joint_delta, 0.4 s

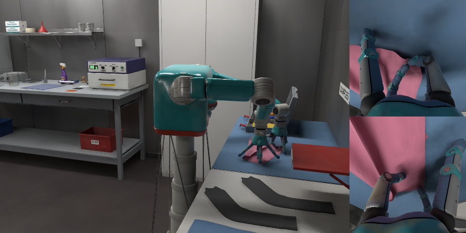R joints 92 18 -108 92 -89 55 -2, 378 -17 13, 0 0 -100, 5 -100 0, 42, tips 0 -14 123, 94 0 111, 0 42 123, -96 0 109. L joints 65 36 -75 80 -106 77 74, 495 167 9, 0 0 -100, 96 29 0, 0, tips 0 9 118, 83 0 118, 0 -4 116, -81 0 120. Torso joints 503. Base. Camera 232 -1601 628, -17 95 -25, 98 17 -1

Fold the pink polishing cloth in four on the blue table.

R494490501487500497496485t500505500i503500497m500502500r500500500 L499504499514498502510500t500492498i496500503m500509497r500500499 B500500500
